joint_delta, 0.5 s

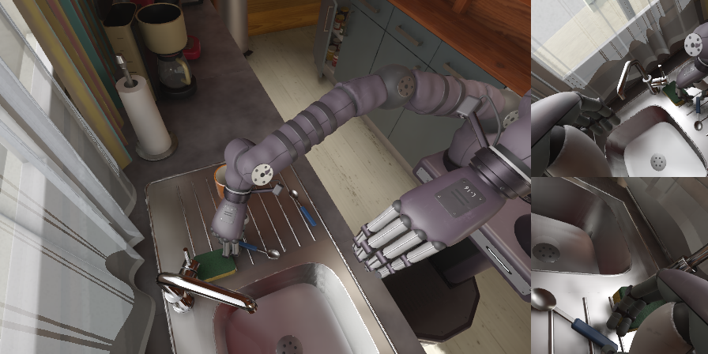R joints 9 63 20 48 -11 48 -51, 797 -190 897, -1 -1 -100, 65 76 -2, 17, tips 15 27 139, 23 60 140, 6 59 139, -9 32 69, -22 32 62. L joints -40 17 -4 100 -47 51 56, 593 17 1208, 0 0 -100, -100 0 0, 114, tips 15 24 137, 21 -109 141, 4 -109 141, -13 -110 136, -28 -111 118. Torso joints 541. Camera 860 102 1608, -24 -53 -82, -92 38 3

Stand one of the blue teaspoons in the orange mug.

R503512497510501480496508t499495501i500501501m501504503r500500501l500500500 L501502500498501500498500
